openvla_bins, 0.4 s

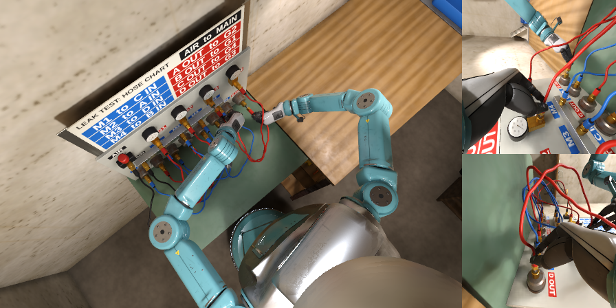R 106 -168 1246, -64 -22 73, -69 60 -42, 0, tips 15 38 125, 17 55 126, 6 44 67. L -23 -128 1032, -45 -32 83, -76 62 -17, 0, tips 14 -35 125, 17 -53 126, 6 -44 68. Base. Camera 2104, 0 -25 -97

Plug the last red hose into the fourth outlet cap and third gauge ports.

125 126 130 128 128 128 0 128 128 128 128 128 128 128 128 128 127 124 129 128 128 128 0 128 128 128 128 128 128 128 128 128 128 128 128
